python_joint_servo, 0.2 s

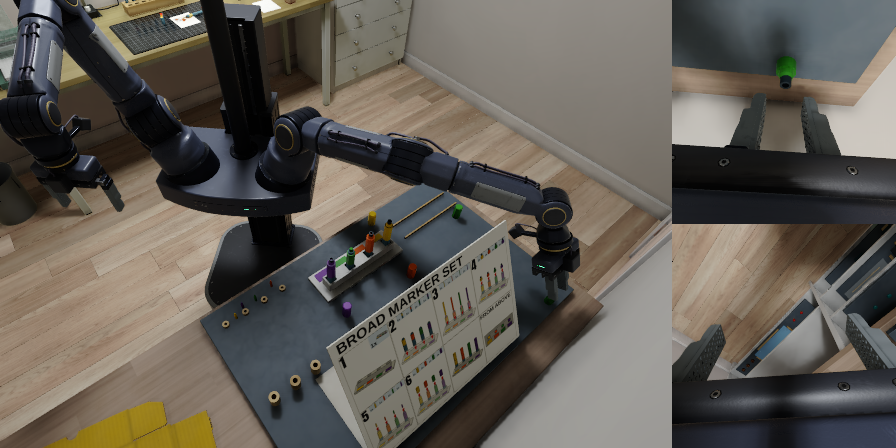R joints -29 8 -16 100 -18 78 18, 390 -199 1078, 0 0 -100, 0 100 0, 110. L joints 52 59 -58 25 60 61 -34, 405 855 913, 35 35 -87, -70 71 0, 32. Torso joints 494. Base. Camera 905 366 1726, -62 -4 -78, -9 100 2
right.servo_j([-0.507, 0.131, -0.271, 1.754, -0.312, 1.357, 0.318])
right.gripper.move(0.110)
left.servo_j([0.905, 1.038, -1.012, 0.433, 1.046, 1.059, -0.601])
left.gripper.move(0.032)
torso.move(0.494)
base.move(0.000, 0.000, 0.000)

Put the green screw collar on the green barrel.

left.servo_j([0.907, 1.050, -1.004, 0.442, 1.049, 1.041, -0.611])
